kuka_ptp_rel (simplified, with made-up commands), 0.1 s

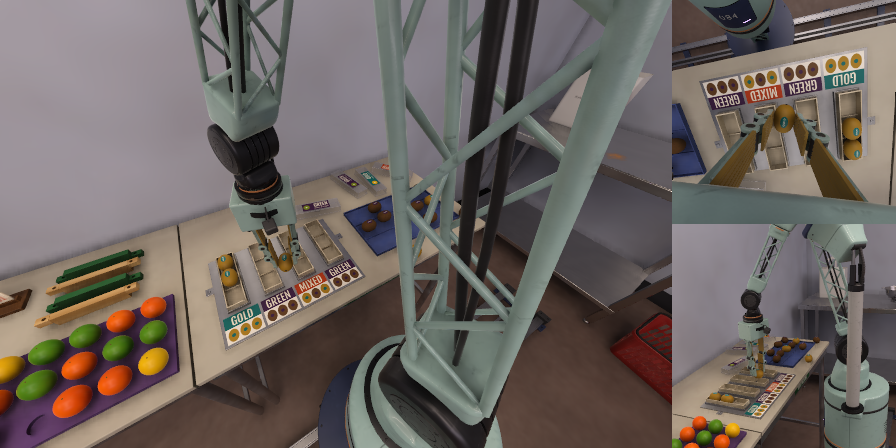R joints -17 12 142 -4 27 39, 443 112 978, 1 -3 -100, 32 95 -3, 41. Torso joints 63. Base. Head -30 46. Camera 50 170 1493, 60 -35 -72, -50 -87 0

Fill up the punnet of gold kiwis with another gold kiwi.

PTP_REL {A1 -2.69, A2 0.76, A3 -1.27, A4 0.53, A5 0.68, A6 -0.44}
GRIP(37.8)
